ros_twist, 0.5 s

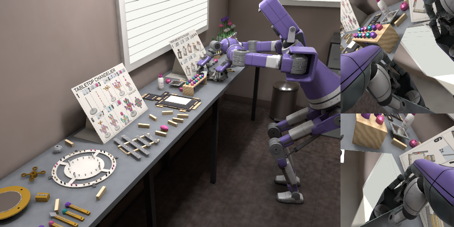R 663 -208 11, 0 0 -100, 79 61 0, 32, tips 15 15 112, 15 80 113, 6 44 69, -10 41 61. L 534 -114 10, 0 0 -100, -79 -61 0, 32, tips 14 -14 112, 15 -79 113, 6 -43 69, -10 -41 61. Base. Camera 373 2031 827, 21 -87 -45, -97 -22 -3

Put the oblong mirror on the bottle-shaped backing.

right_twist: {linear: {x: -0.001, y: 0.000, z: 0.049}, angular: {x: 0.00, y: 0.00, z: 0.00}}
right_gripper: {position: 0.031}
right_thumb: {thumb_x: 0.000, thumb_y: 0.000, thumb_z: 0.000}
right_index: {index_x: 0.000, index_y: 0.000, index_z: 0.000}
right_middle: {middle_x: 0.000, middle_y: 0.000, middle_z: 0.000}
right_ring: {ring_x: 0.000, ring_y: 0.000, ring_z: 0.000}
left_twist: {linear: {x: 0.000, y: 0.000, z: 0.050}, angular: {x: 0.00, y: 0.00, z: 0.00}}
left_gripper: {position: 0.031}
left_thumb: {thumb_x: 0.001, thumb_y: 0.000, thumb_z: -0.003}
left_index: {index_x: 0.000, index_y: 0.000, index_z: 0.000}
left_middle: {middle_x: 0.000, middle_y: 0.000, middle_z: 0.000}
left_ring: {ring_x: 0.000, ring_y: 0.000, ring_z: 0.000}
cmd_vel: {linear: {x: 0.000, y: 0.000}, angular: {z: 0.000}}
